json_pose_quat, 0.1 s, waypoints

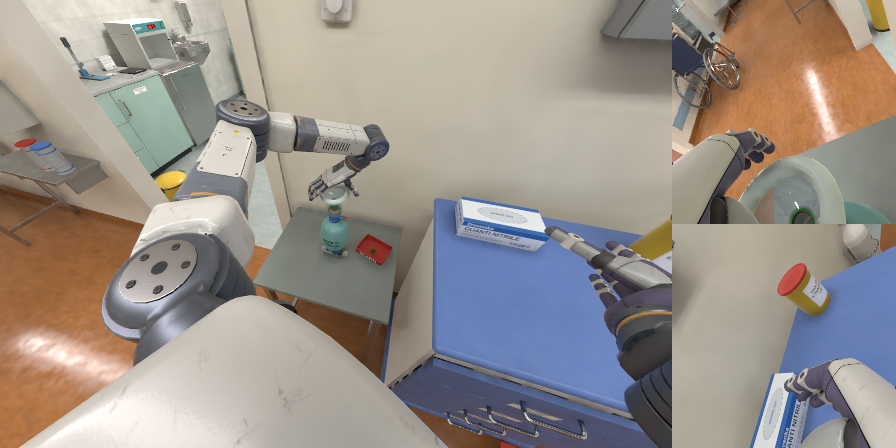R 498 -47 1275, 64 75 -19, 68 -66 -33, 96, tips 15 -12 123, 21 106 124, 4 106 125, -13 107 122, -28 104 102. L 498 479 1040, 0 0 -100, 72 -70 0, 96, tips 15 27 115, 21 -121 114, 4 -122 116, -12 -121 112, -28 -116 94. Base. Head 46 48. Camera 104 57 1530, 46 49 -74, 72 -69 0
{"right": {"position": [0.498, -0.047, 1.275], "rotation": [0.361, -0.744, -0.200, -0.525], "gripper": 0.096, "thumb": [0.015, -0.012, 0.123], "index": [0.021, 0.106, 0.124], "middle": [0.004, 0.106, 0.125], "ring": [-0.013, 0.107, 0.122], "little": [-0.028, 0.104, 0.102]}, "left": {"position": [0.498, 0.479, 1.040], "rotation": [0.000, -0.922, -0.388, -0.002], "gripper": 0.096, "thumb": [0.015, 0.027, 0.115], "index": [0.021, -0.121, 0.114], "middle": [0.004, -0.122, 0.116], "ring": [-0.012, -0.121, 0.112], "little": [-0.028, -0.116, 0.094]}, "base": [0.000, 0.000, 0.000], "head": [0.810, 0.832]}

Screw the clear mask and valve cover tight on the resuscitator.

{"right": {"position": [0.499, -0.047, 1.275]}, "left": {"position": [0.499, 0.480, 1.039], "rotation": [-0.001, -0.923, -0.386, 0.000], "thumb": [0.015, 0.018, 0.120], "index": [0.021, -0.110, 0.122], "middle": [0.004, -0.110, 0.124], "ring": [-0.012, -0.110, 0.120], "little": [-0.028, -0.105, 0.102]}, "base": [0.000, 0.000, -0.001], "head": [0.807, 0.830]}
